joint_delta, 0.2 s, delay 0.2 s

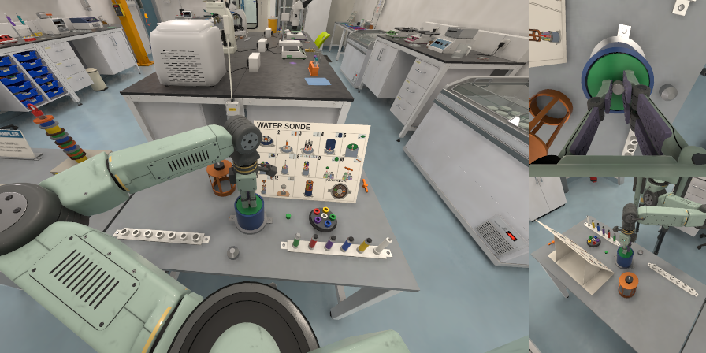R joints -57 103 80 128 74 90 27, 588 -55 119, 0 0 -100, -99 15 0, 14. Torso joints 610. Base. Camera 235 -20 582, 68 -17 -71, -24 -97 0

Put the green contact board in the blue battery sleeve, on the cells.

R501486531510530483496487 B500500500
